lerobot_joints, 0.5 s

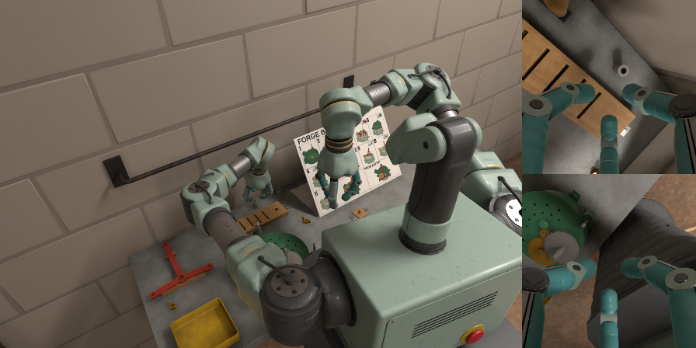R joints 113 14 -77 121 -100 115 51, 307 -8 319, 0 0 -100, -93 -36 0, 29, tips 0 -23 146, 20 11 146, -20 11 146. L joints 86 19 -91 73 -139 94 26, 661 114 104, 33 6 -94, 94 -6 32, 32, tips 0 24 147, 20 -12 147, -21 -12 147. Torso joints 273. Base. Camera -255 320 876, 78 -20 -59, -32 -94 -10
{"right_j1.pos": 112.8, "right_j2.pos": 13.9, "right_j3.pos": -76.9, "right_j4.pos": 120.6, "right_j5.pos": -100.2, "right_j6.pos": 115.4, "right_j7.pos": 50.5, "right_grip.pos": 21, "right_thumb_x.pos": 0.0, "right_thumb_y.pos": -22.6, "right_thumb_z.pos": 146.2, "right_index_x.pos": 19.6, "right_index_y.pos": 10.9, "right_index_z.pos": 146.2, "right_middle_x.pos": -20.0, "right_middle_y.pos": 11.1, "right_middle_z.pos": 146.1, "left_j1.pos": 85.6, "left_j2.pos": 19.0, "left_j3.pos": -91.3, "left_j4.pos": 73.4, "left_j5.pos": -139.4, "left_j6.pos": 93.6, "left_j7.pos": 26.0, "left_grip.pos": 22, "left_thumb_x.pos": 0.0, "left_thumb_y.pos": 23.7, "left_thumb_z.pos": 146.9, "left_index_x.pos": 20.4, "left_index_y.pos": -12.2, "left_index_z.pos": 146.8, "left_middle_x.pos": -20.8, "left_middle_y.pos": -11.7, "left_middle_z.pos": 147.0, "t1.pos": 273.3, "forward.pos": 0.0, "left.pos": 0.0, "turn_left.pos": 0.0}

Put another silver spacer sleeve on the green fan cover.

{"right_j1.pos": 112.8, "right_j2.pos": 13.9, "right_j3.pos": -76.9, "right_j4.pos": 120.6, "right_j5.pos": -100.2, "right_j6.pos": 115.4, "right_j7.pos": 50.6, "right_grip.pos": 20, "right_thumb_x.pos": 0.0, "right_thumb_y.pos": -22.7, "right_thumb_z.pos": 146.2, "right_index_x.pos": 19.9, "right_index_y.pos": 10.6, "right_index_z.pos": 146.2, "right_middle_x.pos": -20.1, "right_middle_y.pos": 11.2, "right_middle_z.pos": 146.1, "left_j1.pos": 80.3, "left_j2.pos": 13.9, "left_j3.pos": -90.2, "left_j4.pos": 61.4, "left_j5.pos": -144.2, "left_j6.pos": 84.6, "left_j7.pos": 30.3, "left_grip.pos": 22, "left_thumb_x.pos": 0.0, "left_thumb_y.pos": 23.2, "left_thumb_z.pos": 146.4, "left_index_x.pos": 20.3, "left_index_y.pos": -12.2, "left_index_z.pos": 146.9, "left_middle_x.pos": -20.4, "left_middle_y.pos": -11.6, "left_middle_z.pos": 146.5, "t1.pos": 273.3, "forward.pos": 0.0, "left.pos": 0.0, "turn_left.pos": 0.0}
